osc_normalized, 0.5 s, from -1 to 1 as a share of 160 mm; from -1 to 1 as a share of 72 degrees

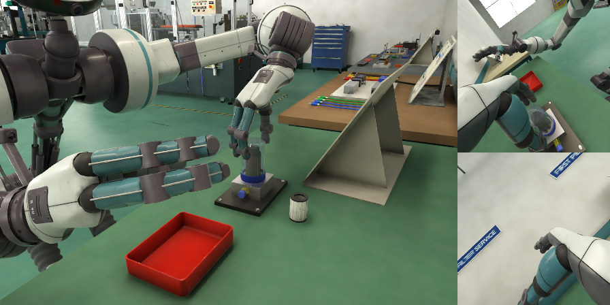R 756 -131 251, 41 91 5, 83 -40 40, 119, tips 21 -13 152, 30 130 154, 6 130 155. L 569 216 129, -1 -1 -100, -14 99 -1, 81, tips 22 -6 153, 34 -106 155, 9 -109 154. Camera 1020 -345 393, -64 68 -37, 73 68 -2

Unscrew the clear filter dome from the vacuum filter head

[0.000, 0.000, 0.000, 0.000, 0.000, 0.000, -1.00, 0.000, 0.000, 0.000, 0.000, 0.000, 0.000, 0.000, 0.000, 0.000, 0.003, 0.005, -0.027, -0.001, -0.002, -0.037, 0.25, 0.000, -0.098, 0.000, 0.000, 0.074, 0.000, 0.000, 0.108, 0.001]
